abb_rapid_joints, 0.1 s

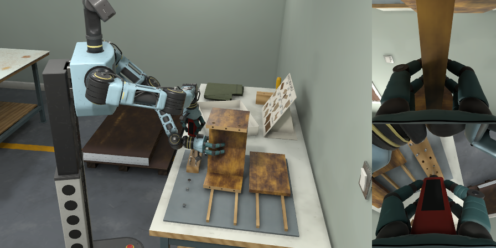R joints 75 0 -98 70 74 -68 -63, 483 93 193, 12 13 -98, -72 69 0, 35, tips 19 -26 129, 19 25 130, -19 25 130, -19 -25 130. L joints 51 3 -110 57 -56 -57 45, 588 -76 183, 92 -38 1, 38 92 0, 9, tips 19 13 130, 19 -12 130, -19 -12 130, -19 12 131. Torso joints 865. Base. Camera 148 -1537 1044, 16 88 -44, 98 -17 1
T_ROB_R: MoveAbsJ [75.2,0.1,-97.6,69.7,73.7,-68.5,-63.2], vmax, fine, tool0;
T_ROB_R: g_MoveTo 34.8;
T_ROB_R: Set_thumb [19.1,-26.4,129.2];
T_ROB_R: Set_index [18.6,24.6,129.5];
T_ROB_R: Set_middle [-18.6,25.0,130.0];
T_ROB_R: Set_ring [-18.6,-24.8,129.7];
T_ROB_L: MoveAbsJ [50.6,2.9,-109.6,56.8,-55.9,-57.3,44.6], vmax, fine, tool0;
T_ROB_L: g_MoveTo 8.6;
T_ROB_L: Set_thumb [18.6,12.6,130.1];
T_ROB_L: Set_index [18.6,-12.2,130.4];
T_ROB_L: Set_middle [-18.6,-12.2,130.4];
T_ROB_L: Set_ring [-18.6,12.5,130.5];
Set_torso [865.0];
Set_base [0.0,0.0,0.0];

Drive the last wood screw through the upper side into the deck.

T_ROB_R: MoveAbsJ [75.0,0.0,-97.7,69.4,73.7,-68.4,-63.2], vmax, fine, tool0;
T_ROB_R: g_MoveTo 19.8;
T_ROB_R: Set_thumb [19.0,2.6,118.1];
T_ROB_R: Set_index [18.6,-21.4,97.6];
T_ROB_R: Set_middle [-18.6,-19.0,104.0];
T_ROB_R: Set_ring [-18.6,20.2,99.7];
T_ROB_L: MoveAbsJ [50.6,2.8,-109.7,56.7,-56.1,-57.4,44.7], vmax, fine, tool0;
T_ROB_L: g_MoveTo 0.0;
T_ROB_L: Set_thumb [18.7,-16.6,114.0];
T_ROB_L: Set_index [18.6,32.5,87.5];
T_ROB_L: Set_middle [-18.6,32.6,87.6];
T_ROB_L: Set_ring [-18.6,-33.6,87.5];
Set_base [-0.1,0.2,0.0];
